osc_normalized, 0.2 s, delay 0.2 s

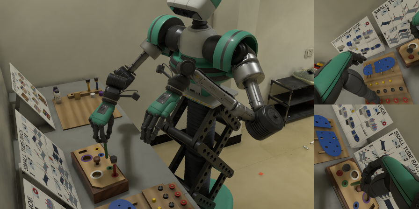R 526 1 198, 1 -5 -100, 94 35 -1, 14, tips 15 31 124, 24 58 125, 6 63 125, -10 43 56, -22 42 51. L 457 230 314, 0 0 -100, -100 0 0, 96, tips 15 12 123, 21 -106 124, 4 -106 125, -13 -107 122, -28 -104 102. Base. Camera 995 864 844, -57 -68 -46, -76 65 -1

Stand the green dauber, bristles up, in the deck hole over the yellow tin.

[-0.005, 0.002, -0.002, -0.007, 0.005, 0.003, 1.00, 0.000, 0.000, 0.000, 0.000, 0.000, 0.000, 0.000, 0.000, 0.000, 0.000, 0.000, 0.000, 0.000, 0.000, 0.000, 0.000, 0.000, 0.000, 0.000, 0.000, 0.000, -1.00, 0.000, 0.000, 0.000, 0.000, 0.000, 0.000, 0.000, 0.000, 0.000, 0.000, 0.000, 0.000, 0.000, 0.000, 0.000, 0.000, 0.000, 0.000]
